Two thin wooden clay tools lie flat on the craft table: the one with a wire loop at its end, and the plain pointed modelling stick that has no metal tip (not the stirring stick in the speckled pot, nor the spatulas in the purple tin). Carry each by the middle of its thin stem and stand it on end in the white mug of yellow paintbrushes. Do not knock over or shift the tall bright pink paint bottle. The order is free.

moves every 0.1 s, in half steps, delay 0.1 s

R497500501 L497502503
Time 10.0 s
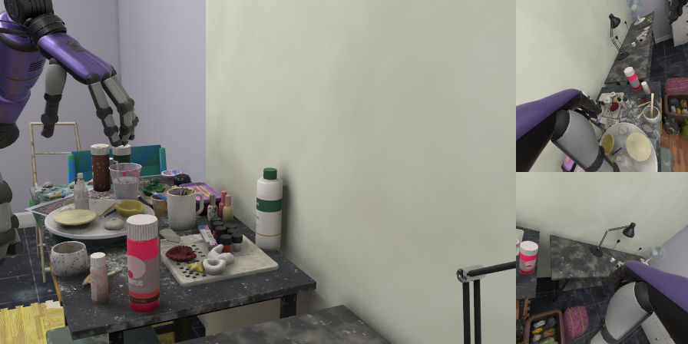C516 R400576428500600500594500466168t526482716i537682718m507683719r478684713l451681680e326511325 L398575588500600501406499533168t526518716i537318718m507317719r478316713l451319680e308588663

Li499500500m500503500
Li496500500m500534497r500518502l500504502
Li493500500m501577474r501572489l503539511
Li492500499m503593433r503602448l510593492
Li494500499m503566426r504586407l513605443
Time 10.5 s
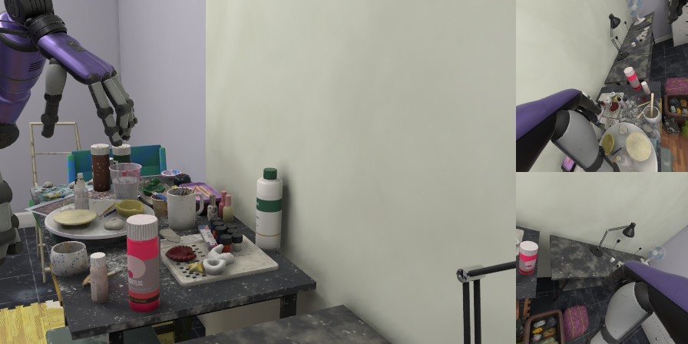C516 R400575428500600500594500466168t526482716i537682718m507683719r478684713l451681680e326511326 L398575588499600501406499533154t526519716i533318718m507358713r478345714l452331685e308588663

Lm503527448r503538420l509566421
Lr501507459l502517439
Lm501502489l500499477
Lm500500492r501500497l500497492
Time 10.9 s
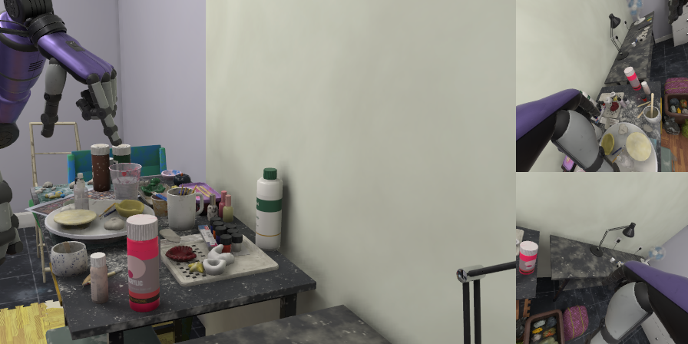C516 R400575428500600500594500466168t526482716i537682718m507683719r478684713l451681680e326511326 L398575588500600501406499533119t526519716i527324719m511424638r482430619l463434614e308588663

L511498493t500492501i500508500l501498495e524440528
L533490478t500489501i500511500e534396546
L558484463t500486501l501500498e557368548
L575480453t500487500i500510499e576358538
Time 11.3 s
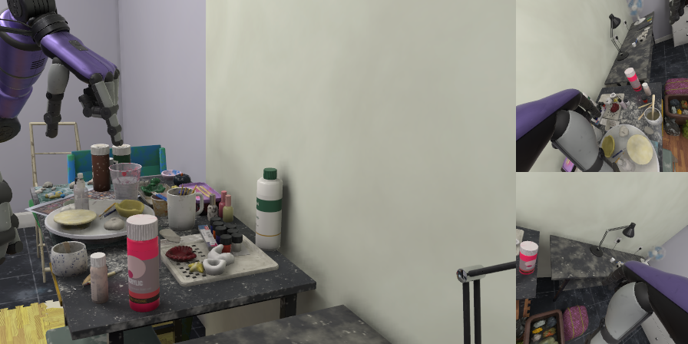C516 R399575428500600500594500466168t526482716i537682718m507683719r478684713l451681680e326511326 L402574586499600501406499533107t527511717i527332720m511424630r483430616l462431605e309581667

L580478450t499487500i499512500e577356528
R497502501 L572480454t499487500i499513500e563364519
L564482457t500487500i500513500e549370511
R497500501 L559488455492492487500t500488500i500512500
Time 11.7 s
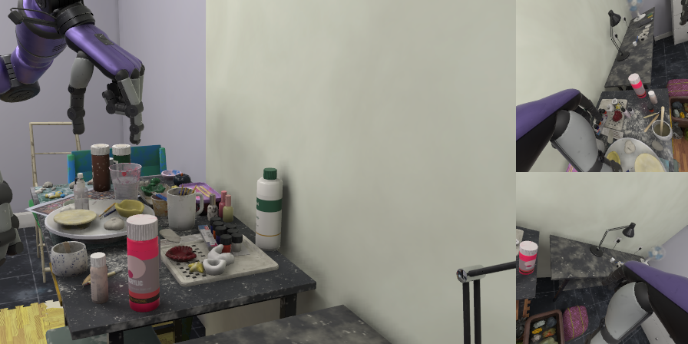C516 R400576428500600500594500466168t526482716i537682718m507683719r478684713l451681680e326511326 L419570575495600504406494534083t526495717i526346719m511424630r483430616l463431604e324551673

L554498451490484486500t500489500i500512500
L547510447489482483500t500489500i500512500
L536530434488482481500t500490500i500512498
L524548428488488481500t500490500i500512491
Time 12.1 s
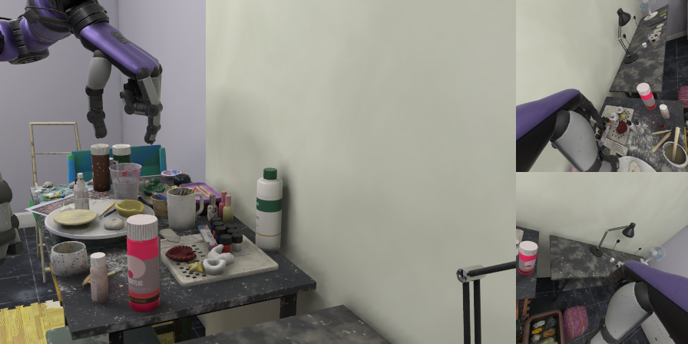C516 R400576428500600500594500466168t526482716i537682718m507683719r478684713l451681680e326511326 L432569564499600502403498525060t526480718i526362719m511424630r483430616l463432604e331525673

L506556436491508484500t501490499i501511485
L492552450495528490500t500490494i502512482
L486544467498536493500t500490488i502511488
L487534476499538496500t501492486i502510494
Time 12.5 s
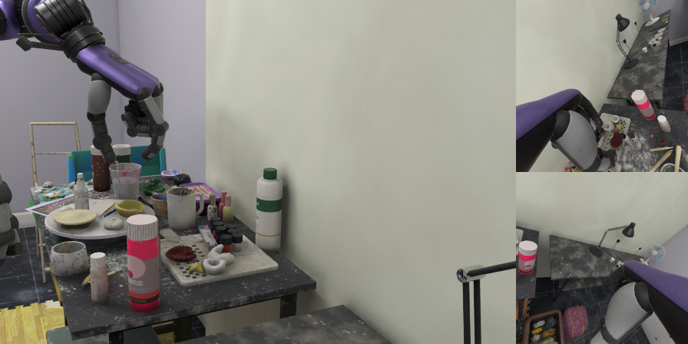C516 R400576428500600500594500466168t526482716i537682718m507683719r478684713l451681680e326511325 L435580550505600500405505530038t527466716i528379704m511424630r483430616l463432604e336510670

L487530478501538498500t500497492i501509499
L487530483503536499500t502495493i501506500e520470486
L485532482503536499500t502489493i501505500
L485532482503536499500t502489493i501506499
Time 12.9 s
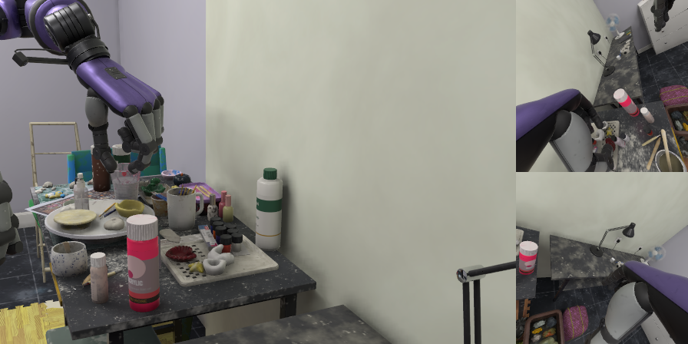C516 R400575428500600500594500466168t526482716i537682718m507683719r478684713l451681680e326511325 L433587545506600503417503556025t527458702i530390698m511424629r483430616l463432604e337510669

L485538477503534499500t501491496
L480548472502530501500t500495499i500503500
L477570464500516500500t500495500
L472590460t500497499i500501499r500499499
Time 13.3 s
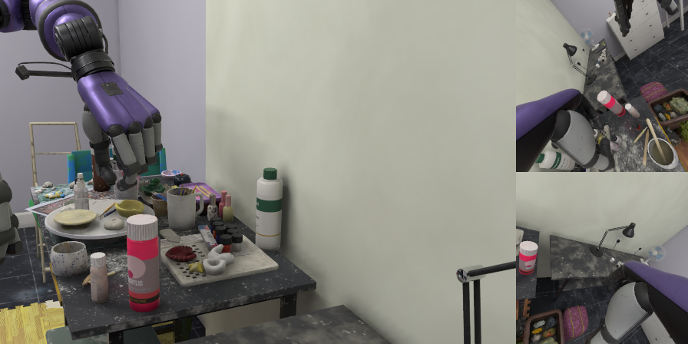C516 R400575428500600500594500466168t526482716i537682718m507683719r478684713l451681680e326511325 L430595539506600507435499576010t529446696i531395698m511424629r483430616l463432604e342502666

L472604465t501493498i501507497m500500496r500499496l500500497
L479604475t500501500i500501500m500500501r500499500l501500500
L485594488t500496499i500505498m500500498r500500498l500500498
L490578498t500500501i499497501m500499503r500500502l500500502
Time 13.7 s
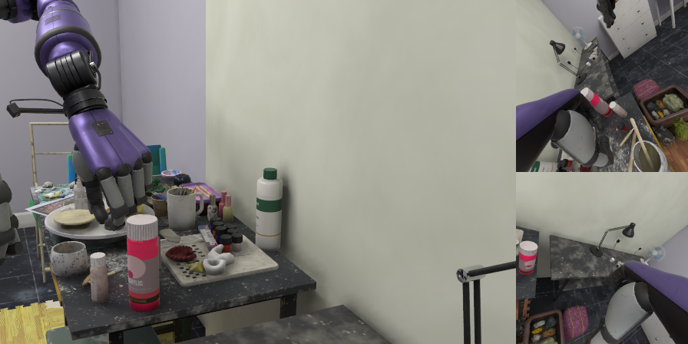C516 R400576428500600500594500466168t526482716i537682718m507683719r478684713l451681680e326511325 L427616532505600508436497577003t530441694i531398697m511424627r483429613l463431603e353496657

L495542502t500499501l500500501
L497514503m499499502
Lm499500501
Li501500500
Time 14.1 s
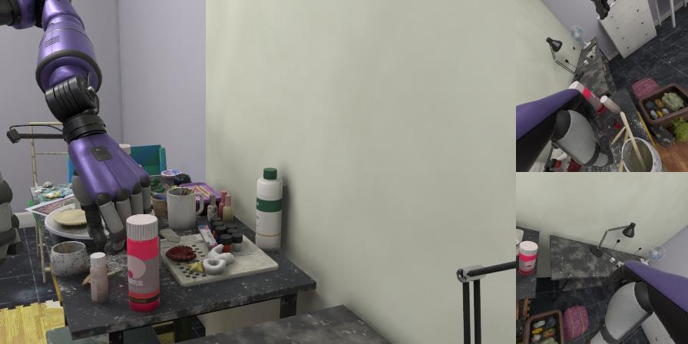C516 R400576428500600500594500466168t526482716i537682718m507683719r478684713l451681680e326511325 L426626531506600506436499577005t530441696i531395698m511424630r483429615l463432604e356501656

L497502501
Lm499500500
L495504502
hold
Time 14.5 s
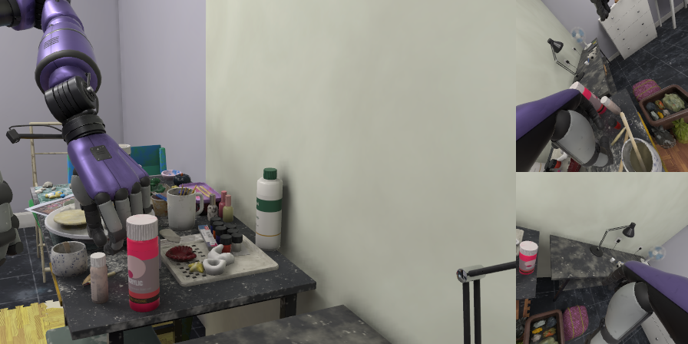C516 R400576428500600500594500466168t526482716i537682718m507683719r478684713l451681680e326511325 L426626531507600505436500577005t529441696i532395698m510424630r483429615l463432604e355501657

hold
hold
L497506501
L497532503500502500500m499500500
